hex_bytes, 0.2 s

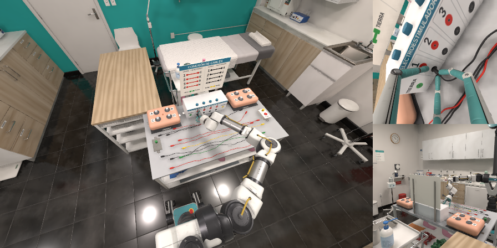R 108 923 697, -23 61 76, 18 79 -58, 26, tips 0 -24 200, 10 13 200, -9 16 201. Base. Camera 970, 0 84 55, 100 0 0

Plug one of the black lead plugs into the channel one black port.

81382576D800800800D5F8007EB7FF800800800800800800800800800
